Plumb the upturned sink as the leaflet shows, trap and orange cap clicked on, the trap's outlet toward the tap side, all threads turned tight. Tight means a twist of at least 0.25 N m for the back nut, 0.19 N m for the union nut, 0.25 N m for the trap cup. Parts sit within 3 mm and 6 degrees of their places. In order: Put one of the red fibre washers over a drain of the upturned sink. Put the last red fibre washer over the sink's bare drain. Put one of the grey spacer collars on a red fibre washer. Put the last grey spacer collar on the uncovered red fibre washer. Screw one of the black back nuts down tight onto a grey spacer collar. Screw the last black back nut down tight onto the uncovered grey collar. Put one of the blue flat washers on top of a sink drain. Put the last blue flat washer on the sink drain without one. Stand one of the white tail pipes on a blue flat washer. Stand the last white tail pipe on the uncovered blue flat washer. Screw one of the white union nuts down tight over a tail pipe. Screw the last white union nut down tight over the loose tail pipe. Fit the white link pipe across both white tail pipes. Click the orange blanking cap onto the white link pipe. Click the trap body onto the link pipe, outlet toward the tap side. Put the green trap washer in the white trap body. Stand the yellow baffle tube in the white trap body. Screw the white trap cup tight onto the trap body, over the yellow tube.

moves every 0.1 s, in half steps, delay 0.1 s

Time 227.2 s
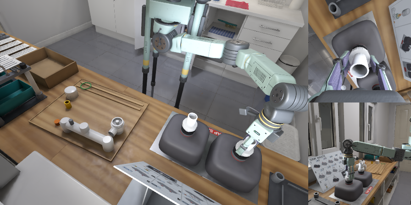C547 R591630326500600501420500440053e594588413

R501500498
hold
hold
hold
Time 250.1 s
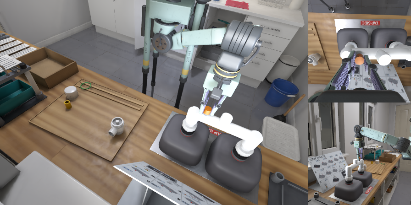C547 R553604345500600500588500453022e593571421

R500516500
R500522500
R500526500
R500530500
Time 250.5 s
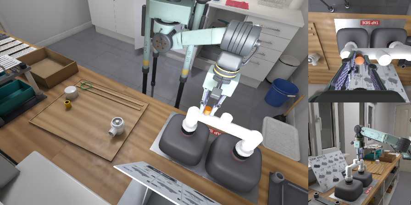C547 R553604345500600499588499453022e593571421

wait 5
R500524500
R500518500
R500510500
R500502500
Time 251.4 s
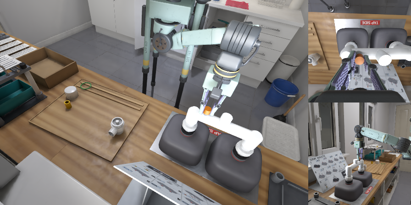C547 R553604345500600499588500453022e593571421

R500496500
R500492500
R500492500
hold
